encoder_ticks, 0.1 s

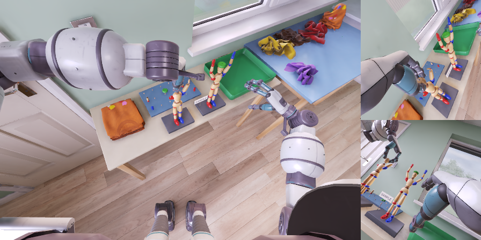R joints 9 21 21 88 116 -70 -89, 591 -353 895, 56 66 -50, 33 38 87, 119, tips 21 -14 152, 30 130 154, 6 130 154. L joints 87 40 -90 132 36 -89 86, 539 16 1038, 5 2 -100, -99 11 -4, 17, tips 22 -39 153, 34 -76 155, 9 -78 155. Torso joints 547. Base. Camera 122 0 1507, 47 0 -88, 1 -100 0
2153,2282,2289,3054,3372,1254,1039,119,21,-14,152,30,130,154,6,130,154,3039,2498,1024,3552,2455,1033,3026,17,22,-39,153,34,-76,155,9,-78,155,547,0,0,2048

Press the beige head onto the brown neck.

2153,2282,2289,3054,3372,1254,1039,119,21,-14,152,30,130,154,6,130,155,3033,2498,1021,3551,2446,1035,3027,2,24,-57,148,32,-67,152,8,-70,151,547,0,0,2048
